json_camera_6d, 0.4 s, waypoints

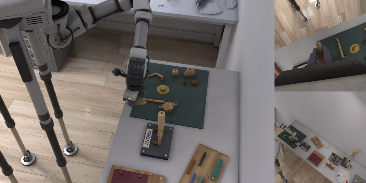R -20 40 1310, -7 55 84, 34 -77 53, 20. Base. Camera 1098, -1 -67 -74
{"arm": {"position": [-0.020, 0.040, 1.310], "rotation": [-0.936, -0.327, 0.131, 0.345, -0.772, 0.534], "gripper": 0.020}, "base": [0.000, 0.000, 0.000]}

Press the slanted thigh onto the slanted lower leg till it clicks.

{"arm": {"position": [0.002, 0.044, 1.237], "rotation": [-0.861, -0.019, 0.509, 0.295, -0.834, 0.467], "gripper": 0.000}, "base": [0.000, 0.000, 0.000]}
